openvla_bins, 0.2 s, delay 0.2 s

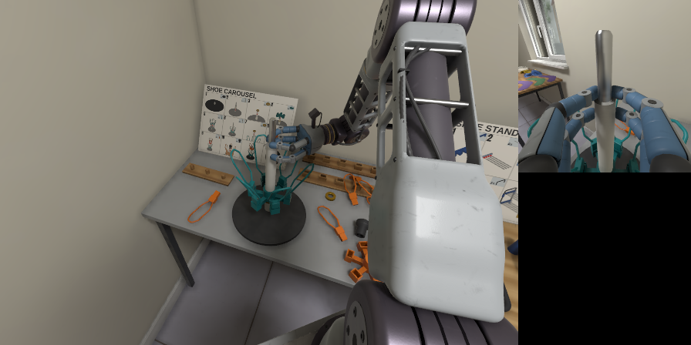R 37 -72 695, -96 24 -15, -28 -67 69, 10, tips 19 -12 145, 18 14 145, -18 20 145, -18 -20 145. Base. Head -19 44. Camera 698, 0 -72 -69

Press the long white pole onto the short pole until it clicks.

128 128 128 128 128 128 21 128 118 133 128 143 135 128 143 134 128 113 134 128 128 128 128 128
